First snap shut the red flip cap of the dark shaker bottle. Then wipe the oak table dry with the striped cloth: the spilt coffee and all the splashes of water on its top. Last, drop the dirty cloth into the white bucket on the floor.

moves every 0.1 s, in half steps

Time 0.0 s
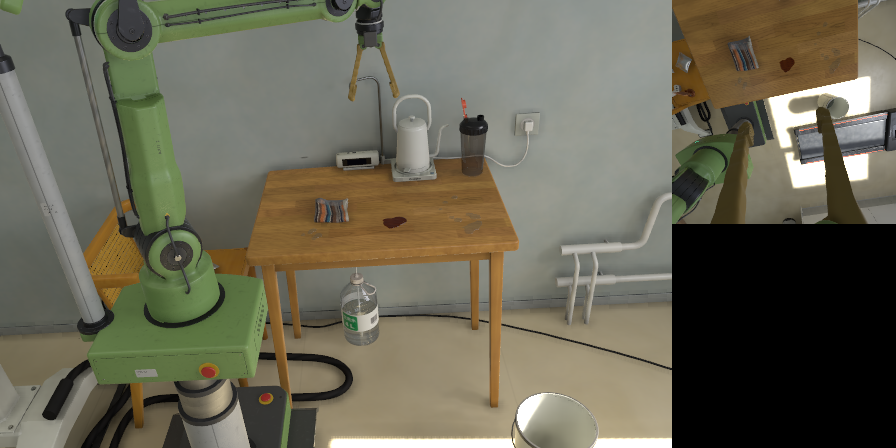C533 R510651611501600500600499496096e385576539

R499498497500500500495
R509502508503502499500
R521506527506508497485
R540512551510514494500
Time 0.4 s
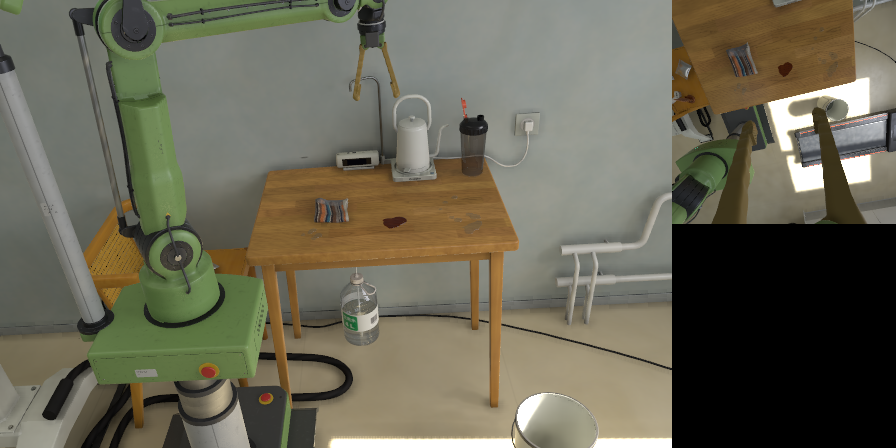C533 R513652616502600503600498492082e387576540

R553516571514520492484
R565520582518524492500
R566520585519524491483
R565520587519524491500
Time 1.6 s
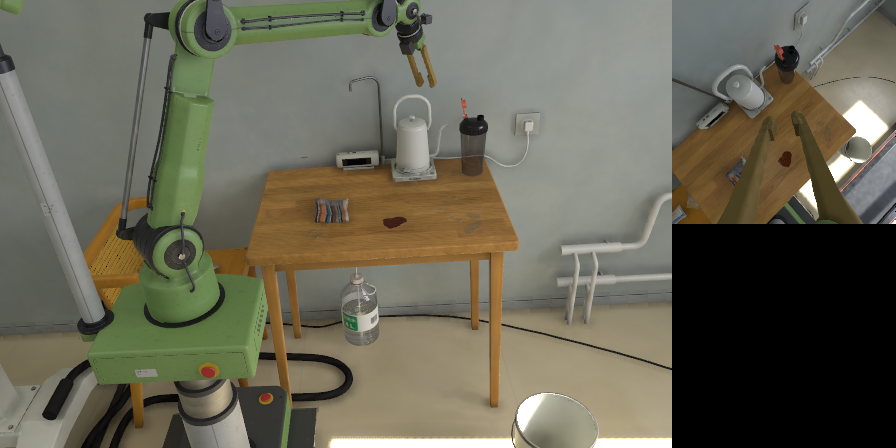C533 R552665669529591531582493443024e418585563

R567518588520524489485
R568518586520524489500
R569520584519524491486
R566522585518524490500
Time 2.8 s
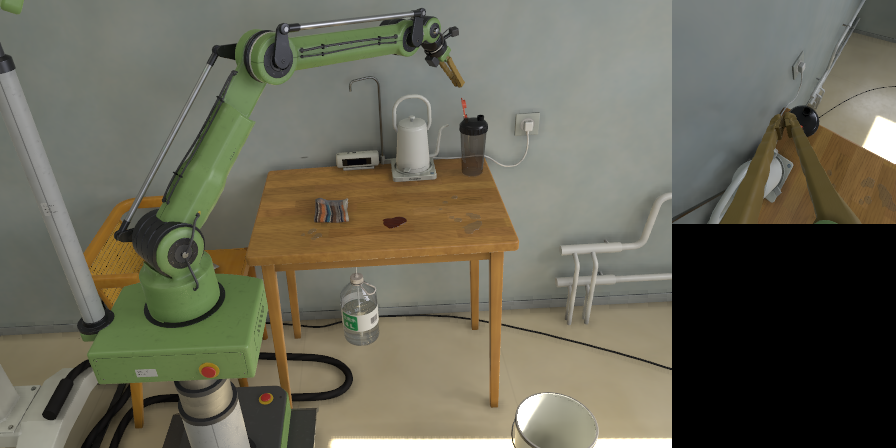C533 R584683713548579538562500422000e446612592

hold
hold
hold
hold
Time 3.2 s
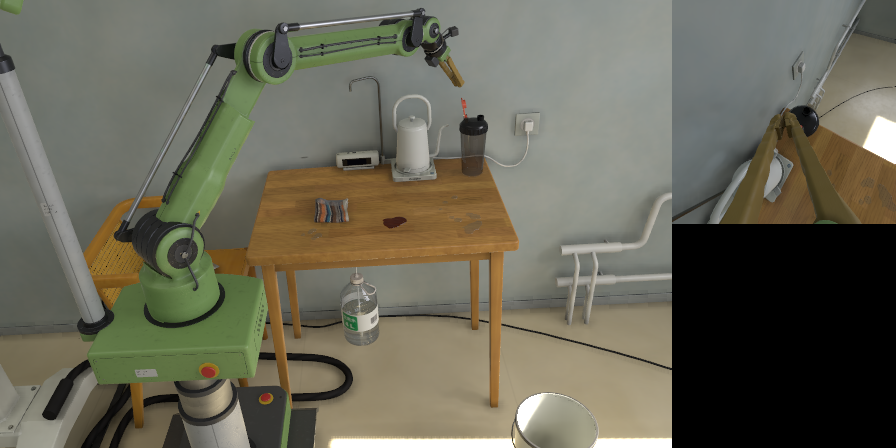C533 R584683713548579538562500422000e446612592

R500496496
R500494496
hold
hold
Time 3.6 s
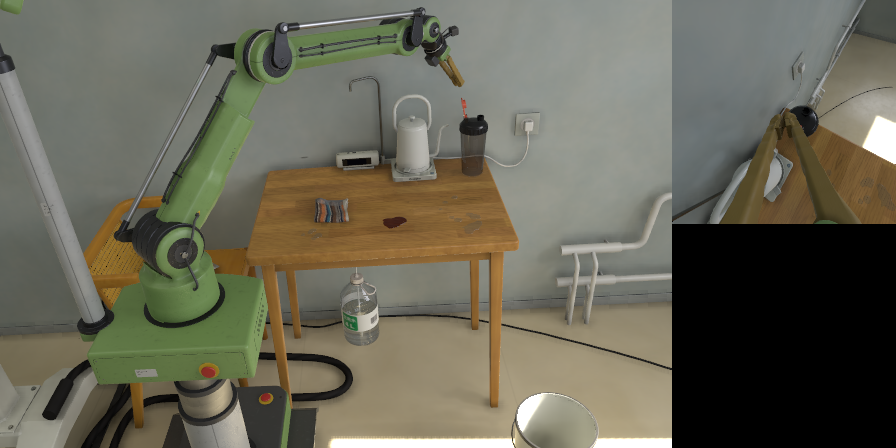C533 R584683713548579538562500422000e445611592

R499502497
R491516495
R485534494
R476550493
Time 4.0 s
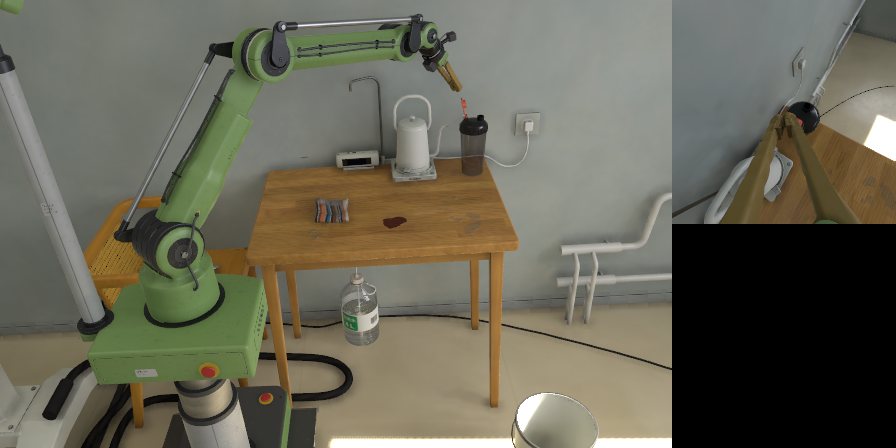C533 R582688712548579538562500422000e445611592

R477560491
R492556490
R514544492
R534524494
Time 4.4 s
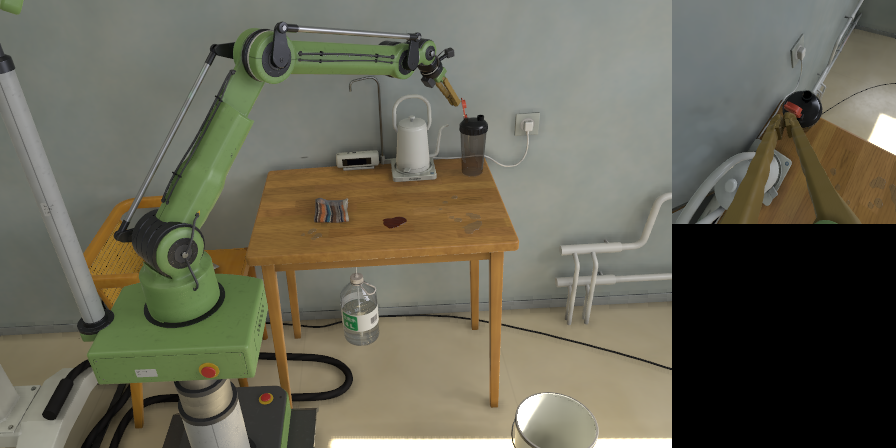C533 R582699711549579538562500422000e445611592

R546506497
R552498494
R554500495
R551502495
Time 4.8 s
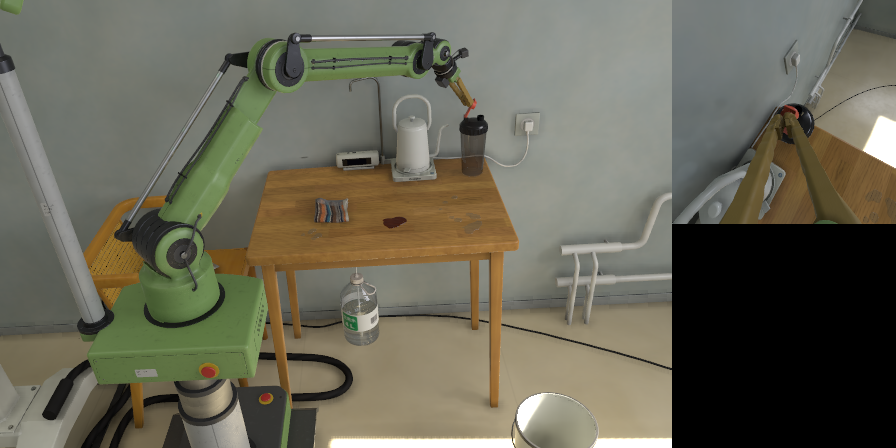C533 R593700711548579538562500422000e452618594

R549506496
R544512496
R540518496
R527522497
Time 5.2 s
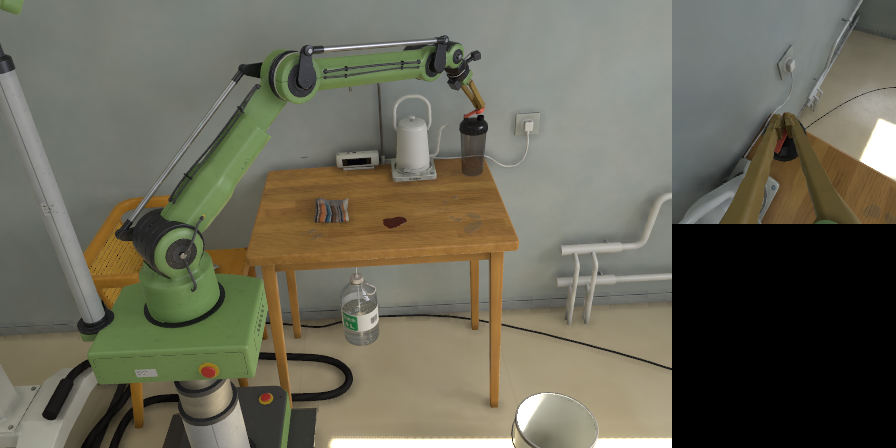C533 R602703710548579538562500422000e458626596

R517526498
R508524498
R505522499
R503518499
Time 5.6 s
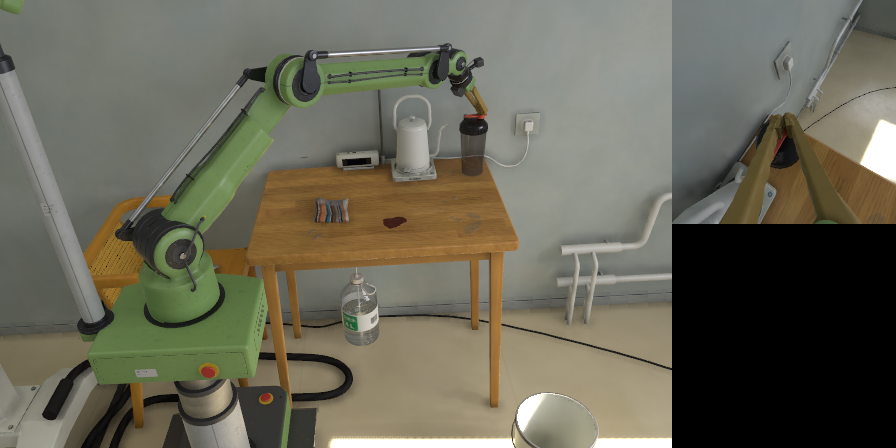C533 R604708710548579538562500422000e461629597

R502516501
R502522504
R502524504
R502524504
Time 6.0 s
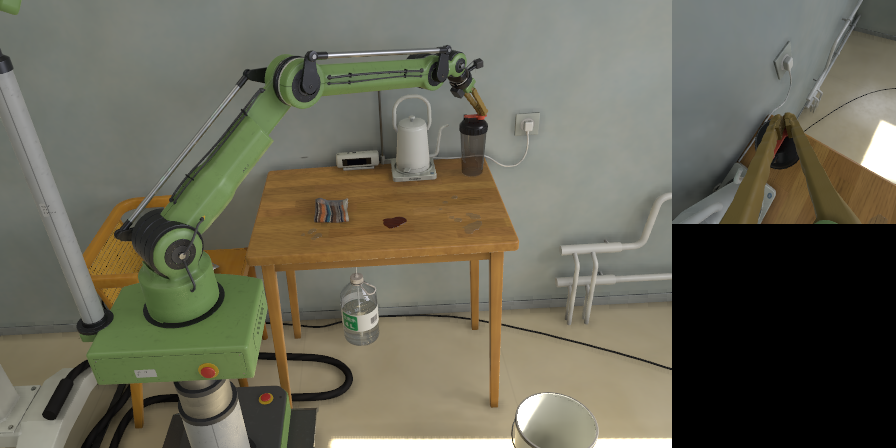C533 R604709710549578538562499422000e461630597

hold
hold
R501504503
R496480500
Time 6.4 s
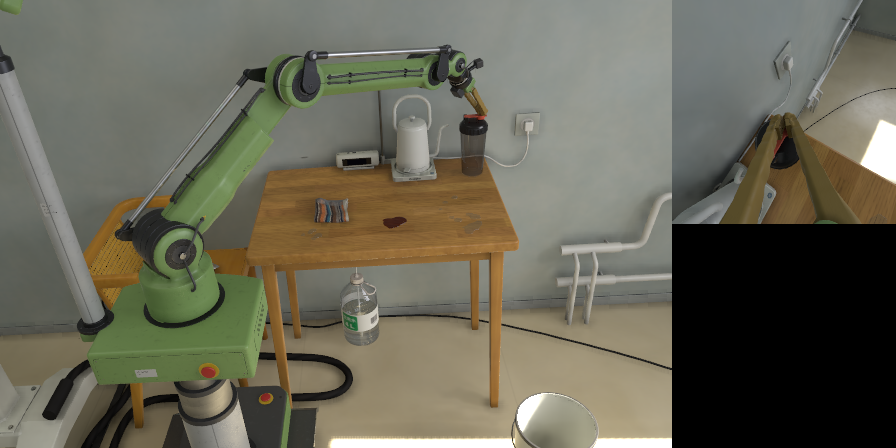C533 R604708711548579538562499422000e461630597

R481450489499498502500
R462430473499496502507
R438446456494490503500
R418472447490484506508
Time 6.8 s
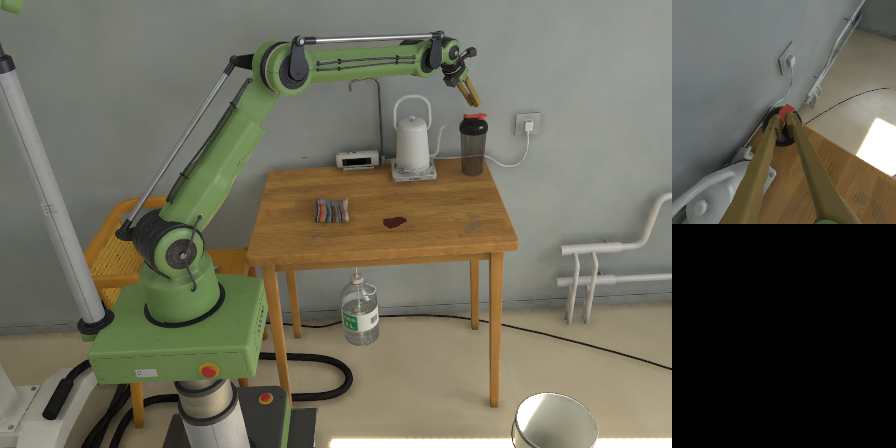C533 R594698705545581538566498425006e454619592

R407484441489482507500
R407492441488484509503
R403498443486484508500
R401502447486482508505
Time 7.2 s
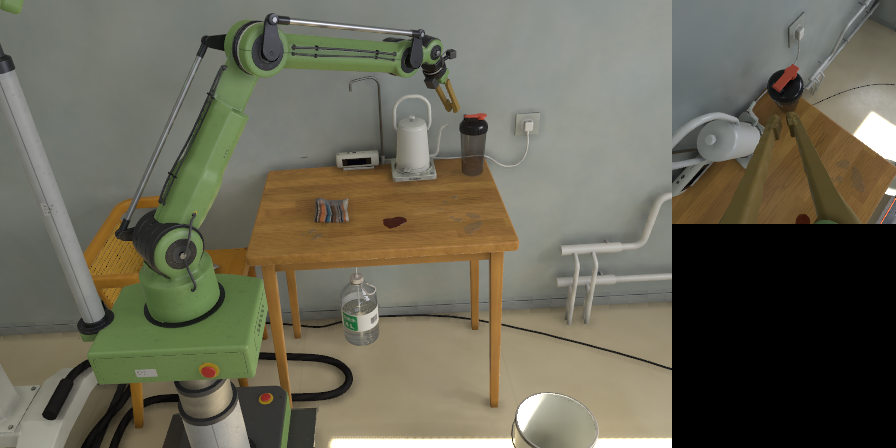C533 R574697693537586536575495434009e442604583

R400510453483480509500
R399520459482478510510
R396532467480474511500
R400538473478472513513
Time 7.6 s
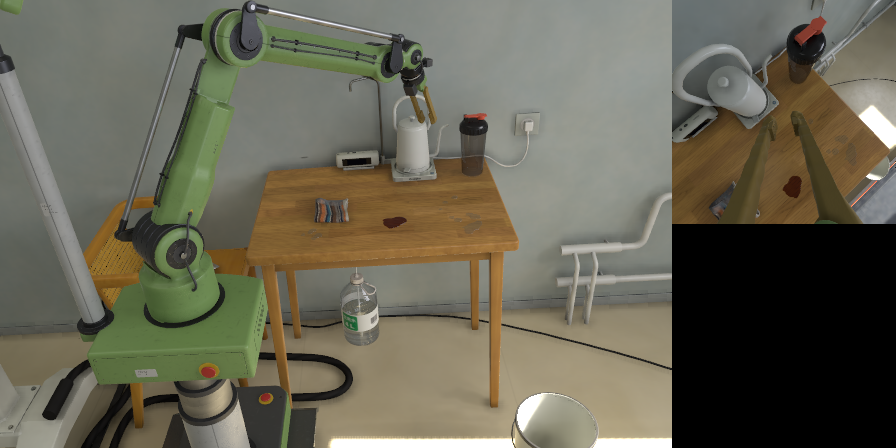C533 R552702685526592530585492449023e432596577

R401546483478472513500
R400550488478474513513
R402552489478474513500
R406554491478474513513
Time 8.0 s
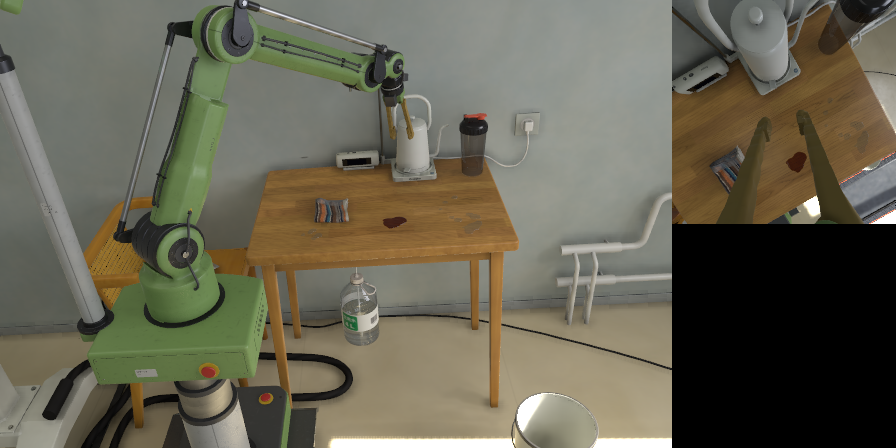C533 R531713682514597519594493467041e427594578

R406554491480474511500
R403552492481474512512
R403552492480474514500
R407552492480474511508
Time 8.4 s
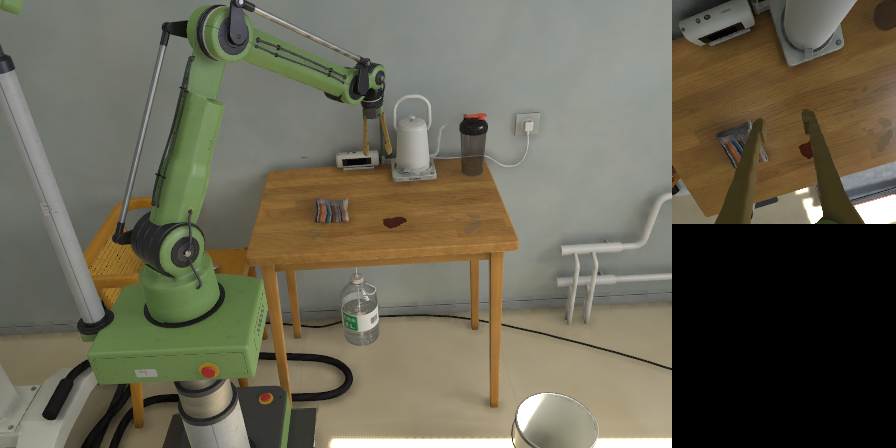C533 R511725681504600507599497486057e423593581

R425542493483478509500
R447528495489484507500
R474514496494492506500
hold
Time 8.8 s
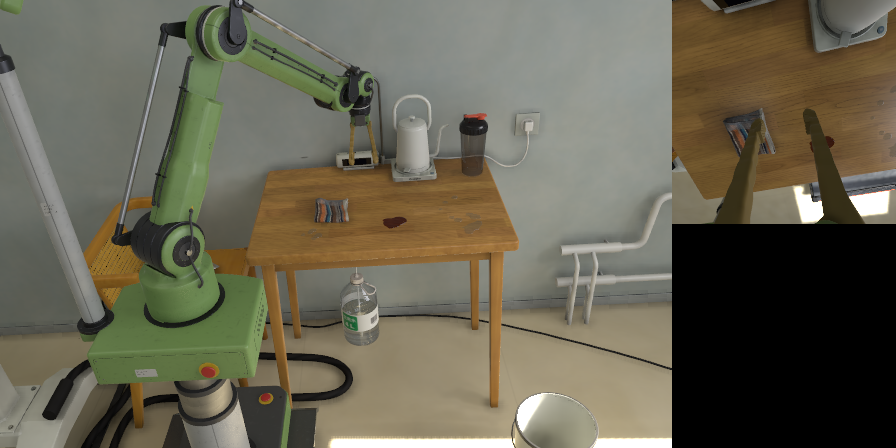C533 R501730680501600501600499496060e422594585

R499498497499500502500
hold
R498500496
R487508487
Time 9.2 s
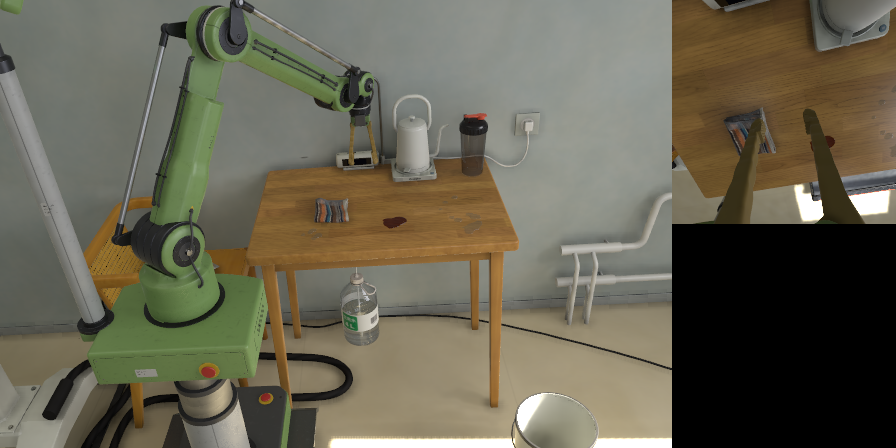C533 R501730680500600500600500496060e422594585

R471520478
R452532467
R438544459
R430546454
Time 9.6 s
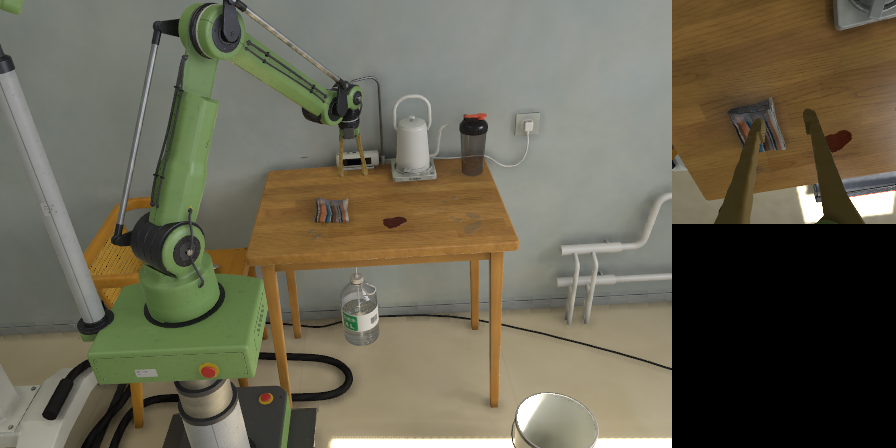C533 R490738672501600500600499496060e419592583

R429548451
R429548451
R432550453
R447552464
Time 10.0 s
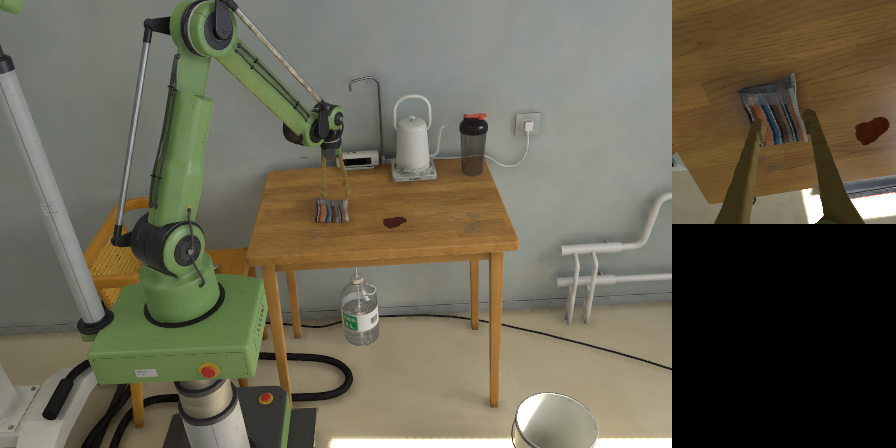C533 R476749663501600501600499496060e415590581

R465552477
R484548488
R496540495
R501534498
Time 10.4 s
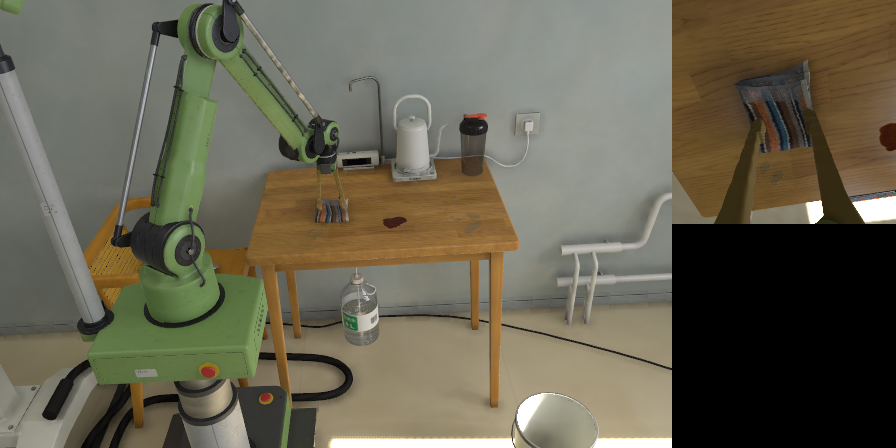C533 R472759661500600500600500496060e417593586

R501526498
R501514498
hold
hold
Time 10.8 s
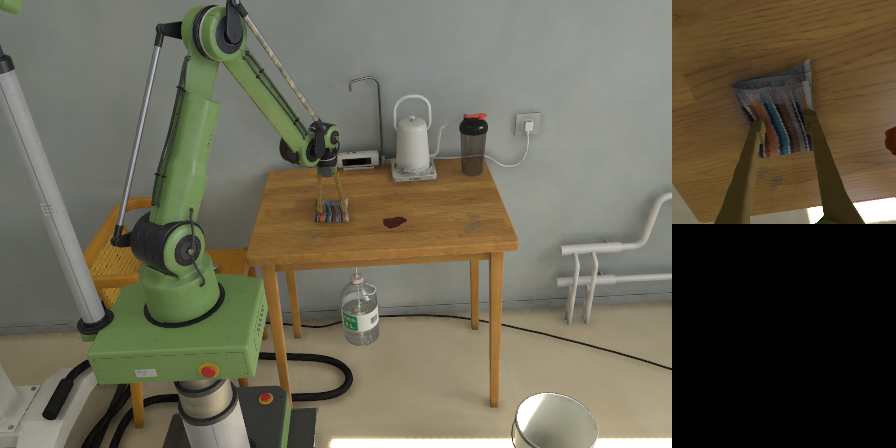C533 R472761661500600500600500496060e419595588

hold
R501506498500500500490
R501506498500500500490
R501506498500500500490
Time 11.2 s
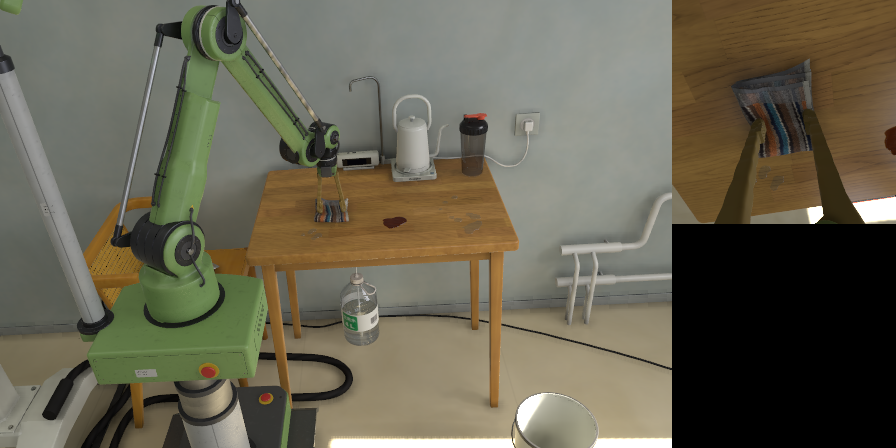C533 R472761661500600500600500496056e419595588

R501506498500500500490
R501506498500500500490
R501508498499500502490
R501508498499500502490
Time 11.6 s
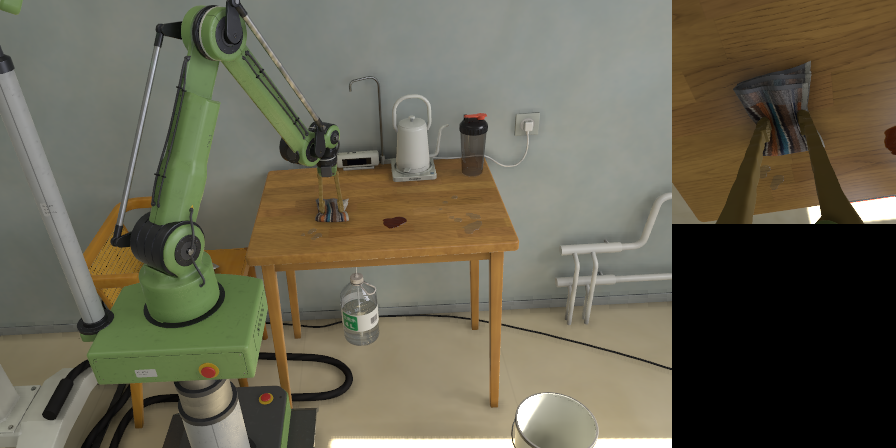C533 R472761661500600500600500496041e419595588

R500508500500500500490
R498508499500500500490
R501508498502500501490
R501508498502500501490
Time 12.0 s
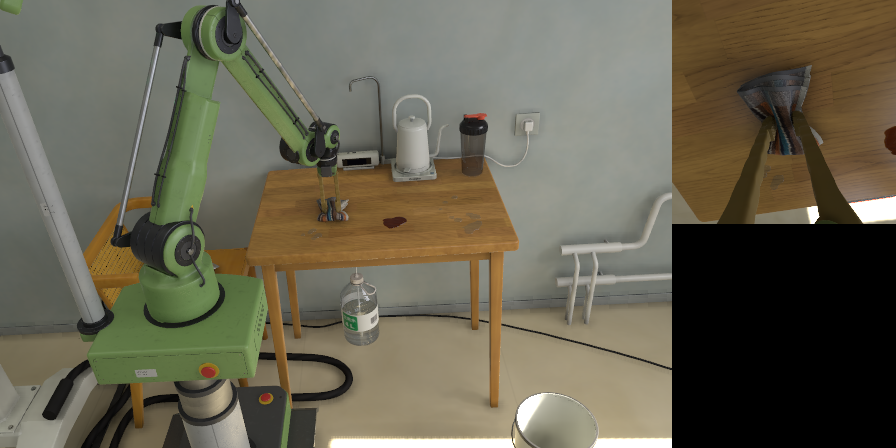C533 R472761661500600500600500496022e419594587

R501508498500500500490
R500508500500500500490
R500508500500500500491
R501508498500500500493
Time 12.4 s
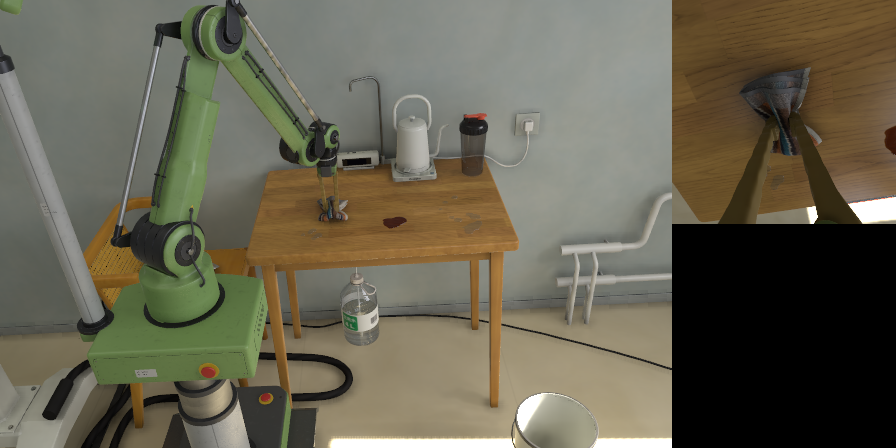C533 R472761661500600500600500496012e419594587

R501508498500500500494
R501506498500500500494
R502492497500500500494
R501474494
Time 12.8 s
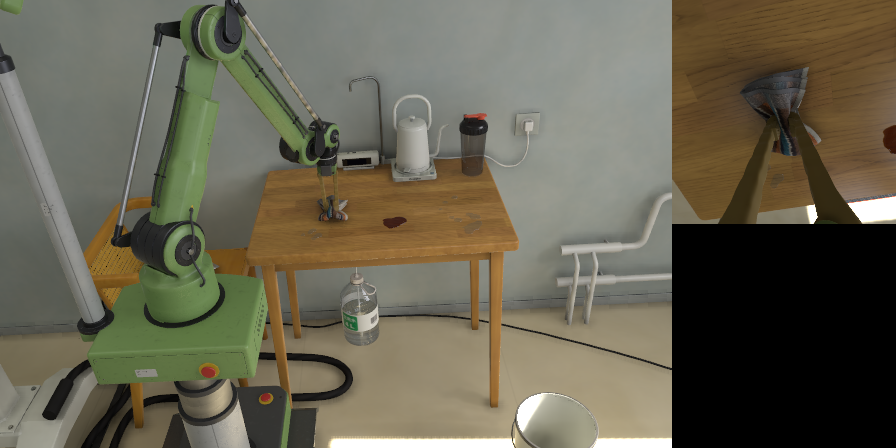C533 R472760661500600500600500496010e418594587

R498452487
R499434478
R497440459
R494460439
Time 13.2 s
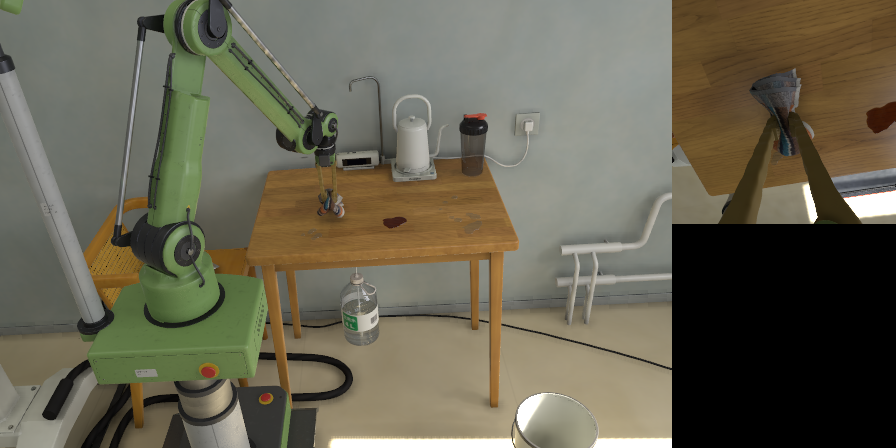C533 R472748654500600500600500496010e413588578

R492486423
R491506420
R495514434
R495510453
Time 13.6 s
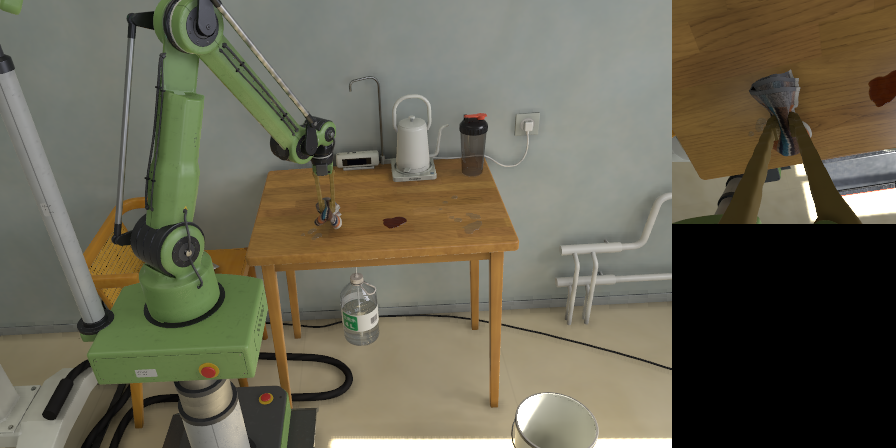C533 R470749640500600501600500496010e410585570

R498504476
R499500490
hold
hold
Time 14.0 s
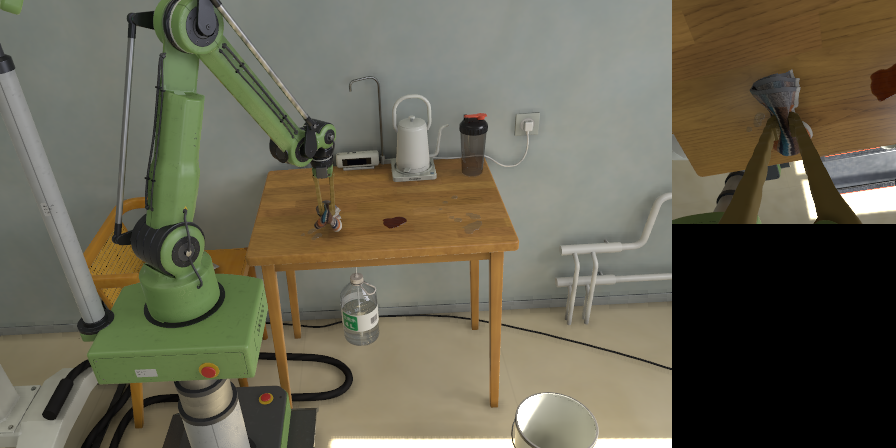C533 R470750638500600500600500496010e410584569

hold
hold
R499502497
R495516497
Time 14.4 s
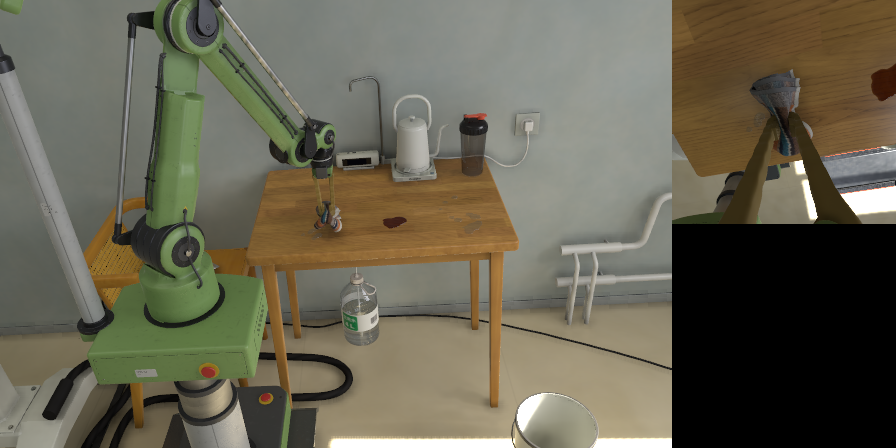C533 R470751638500600500600500496010e410584569

R490534497
R485546494
R480550491
R466534487
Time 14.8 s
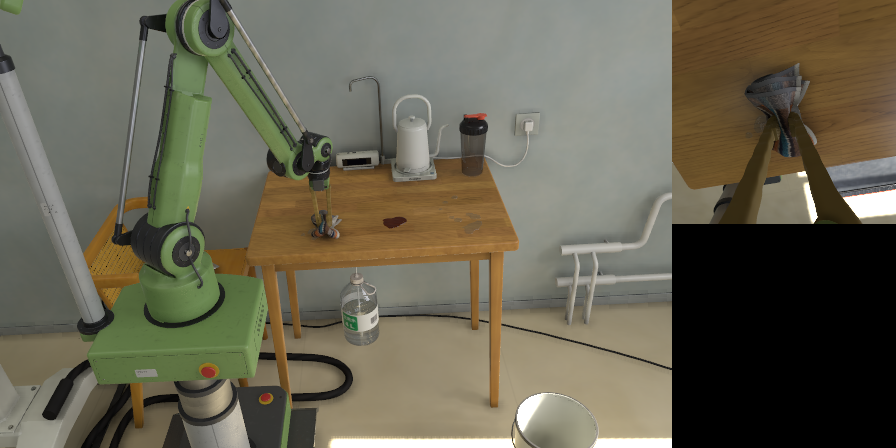C533 R467759637501600500600499496010e414588575

R452516483
R440506479
R439508481
R438508480
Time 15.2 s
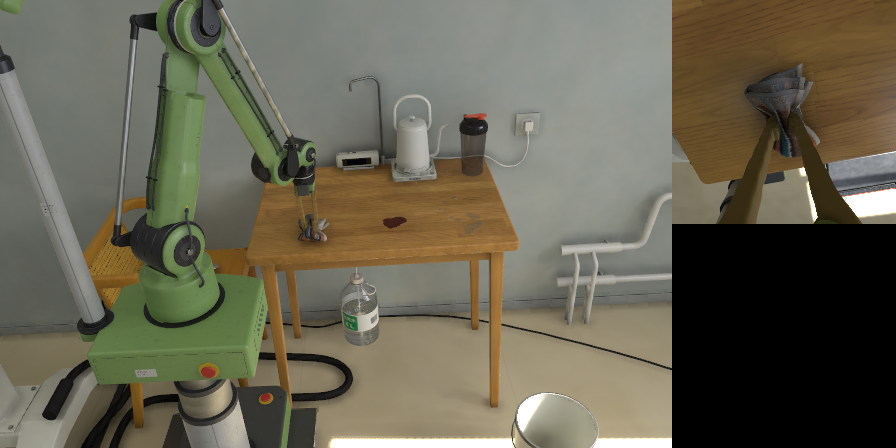C533 R455760633502600500600498496010e410586574

R439508478
R442508473
R452508467
R479508457
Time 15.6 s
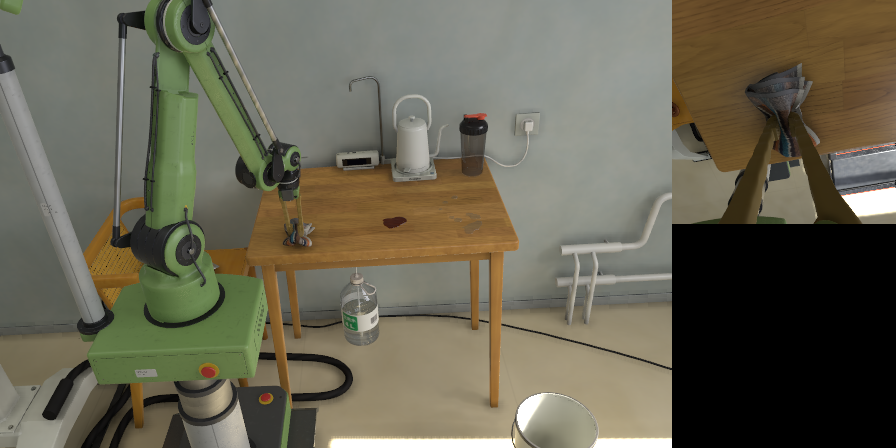C533 R444760627501600501600499496010e405584571

R510508455
R541508473
R558508497
R565508512
